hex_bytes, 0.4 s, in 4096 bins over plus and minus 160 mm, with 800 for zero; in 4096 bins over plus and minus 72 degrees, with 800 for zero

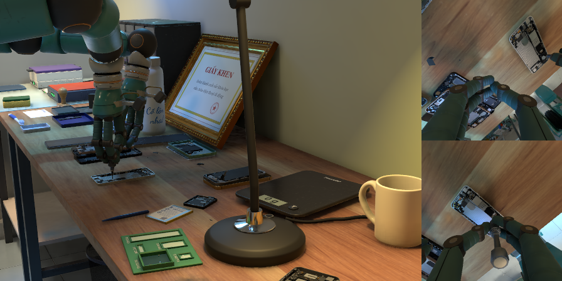R -217 333 1200, 0 100 0, -32 0 -95, 3, tips 0 -9 145, 12 9 146, -12 13 145. L -214 337 1347, -20 95 -23, -33 -29 -90, 0, tips 0 6 145, 12 -4 146, -12 -3 146. Base. Camera 391, -1 25 97, 100 2 0

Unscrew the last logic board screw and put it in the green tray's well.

7FF8097E1800800800FFF800800800800800800800800800800800800800800800FFF800800800800800800800800800800800800
